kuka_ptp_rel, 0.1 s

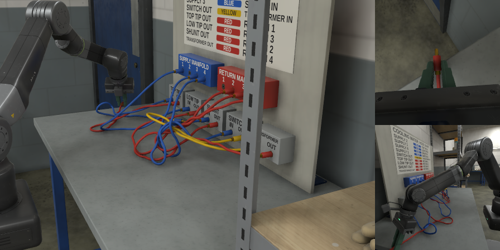R joints -46 59 50 11 44 -22, 612 532 20, 22 42 -88, 89 -46 0, 13. Torso joints 365. Base. Camera 60 -1128 498, 44 84 -31, 89 -46 1

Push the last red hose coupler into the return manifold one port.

PTP_REL {A1 -0.07, A2 -1.68, A3 0.34, A4 -0.89, A5 1.14, A6 1.73}
GRIP(0.3)
